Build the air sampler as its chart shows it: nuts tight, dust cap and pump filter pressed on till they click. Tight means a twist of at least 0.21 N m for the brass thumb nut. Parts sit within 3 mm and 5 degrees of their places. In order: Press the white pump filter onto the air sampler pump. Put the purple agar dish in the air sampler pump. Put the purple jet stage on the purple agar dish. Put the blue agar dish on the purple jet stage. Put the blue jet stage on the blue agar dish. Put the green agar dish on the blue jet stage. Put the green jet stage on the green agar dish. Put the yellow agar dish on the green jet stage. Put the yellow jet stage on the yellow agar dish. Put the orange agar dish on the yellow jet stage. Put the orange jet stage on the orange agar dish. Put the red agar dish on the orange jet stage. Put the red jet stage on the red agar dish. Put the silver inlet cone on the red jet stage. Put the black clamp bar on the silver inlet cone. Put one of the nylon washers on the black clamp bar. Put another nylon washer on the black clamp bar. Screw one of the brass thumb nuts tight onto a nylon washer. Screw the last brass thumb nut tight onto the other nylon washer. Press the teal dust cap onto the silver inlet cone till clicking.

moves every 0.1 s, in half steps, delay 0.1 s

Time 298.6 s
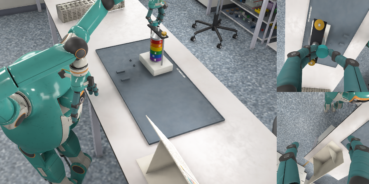C540 R447686453500600499533501594126t500425646i512574647m488574647e382646418 L521698635500600499422499437025t500521645i512479647m488479646e454673640

L504500526502496499500
L501500509
hold
hold
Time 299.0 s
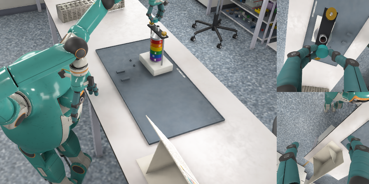C540 R447686453500600499533501594126t500425646i512574647m488574647e382646418 L521698640500600500424500435025t500521645i512479647m488479646e454673640

L513502483506500506500
L525504468511500510500
L523508469510500508500
L515512479507500503500
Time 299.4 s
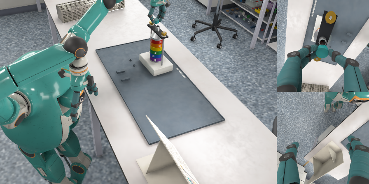C540 R447686453500600499533501594126t500425646i512574647m488574647e382646418 L525698636496600505424500435025t500521645i512479647m488479646e458670636

L506514491503500501500
L502516499
L498516501
L500516500
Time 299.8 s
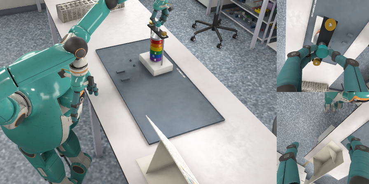C540 R447686453500600499533501594126t500425646i512574647m488574647e382646418 L526702634495600507424500435025t500521645i512479647m488479646e459670636

L500514500
L500514500
L500512500
L500512500
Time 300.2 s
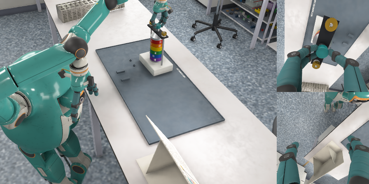C540 R447686453500600499533501594126t500425646i512574647m488574647e382646418 L526705634495600507424501435025t500521645i512480647m488479646e458672637

L500512500
L500512500
L501512502
hold
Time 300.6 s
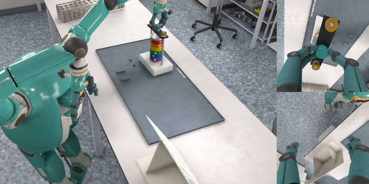C540 R447686453500600499533501594126t500425646i512574647m488574647e382646418 L526706634495600507424501435024t500520645i512480646m488479646e458672637

hold
L502504499
L502500499
L502496499
L500494500
